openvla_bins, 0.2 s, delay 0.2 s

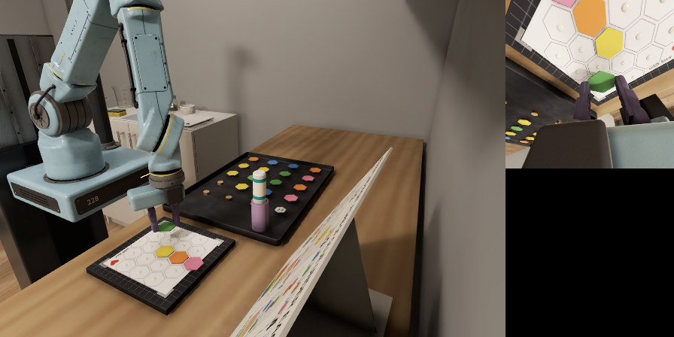R -171 111 635, 3 92 38, -86 22 -47, 34. Base. Camera 1184, -2 -92 -39

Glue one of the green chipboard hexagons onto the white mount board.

124 133 127 128 128 128 110 128 128 128
